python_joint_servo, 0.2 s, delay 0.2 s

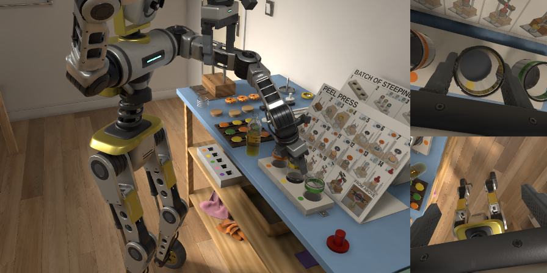R joints 146 21 -114 83 -40 98 -126, 392 -93 463, 0 0 -100, 0 -100 0, 110. L joints 82 4 -100 53 -114 83 -74, 593 86 81, 25 32 -91, 78 -62 0, 56. Torso joints 470. Base. Camera 783 -876 716, -42 76 -49, 88 48 0
right.servo_j([2.550, 0.375, -1.990, 1.449, -0.695, 1.715, -2.201])
right.gripper.move(0.110)
left.servo_j([1.424, 0.062, -1.739, 0.920, -1.998, 1.443, -1.294])
left.gripper.move(0.056)
torso.move(0.470)
base.move(0.000, 0.000, 0.000)

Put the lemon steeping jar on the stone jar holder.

left.servo_j([1.421, 0.068, -1.741, 0.932, -2.002, 1.440, -1.285])
left.gripper.move(0.047)
